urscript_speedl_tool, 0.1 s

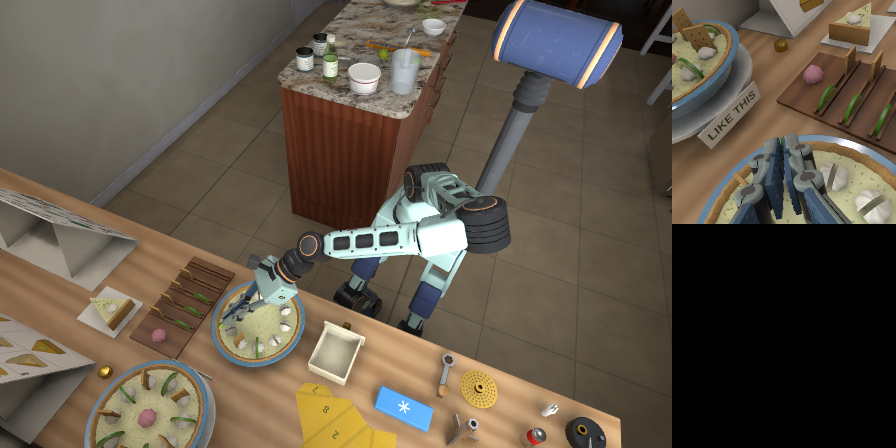R -228 875 405, -73 60 -32, -39 1 92, 3. Base. Camera 979, 2 78 62, 100 -3 0

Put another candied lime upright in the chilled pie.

speedl(in_tool([-0.021, -0.004, 0.014, 0.00, 0.00, 0.00]), a=5)
rq_move(255)
set_base([0.000, 0.000, 0.00])
